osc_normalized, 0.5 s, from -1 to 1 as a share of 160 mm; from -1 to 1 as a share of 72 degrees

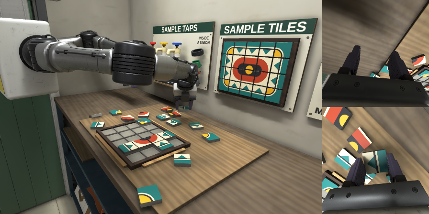R 482 -494 85, 29 23 -93, 66 -75 2, 47. L 461 -133 124, 0 0 -100, 0 -100 0, 60. Base. Camera -187 -984 352, 69 65 -32, 69 -72 2

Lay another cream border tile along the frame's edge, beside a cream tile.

[-0.819, -0.109, -0.022, 0.017, -0.001, 0.378, 0.17, 0.000, 0.000, 0.000, 0.000, 0.000, 0.000, -0.28, 0.000, 0.000, 0.000]
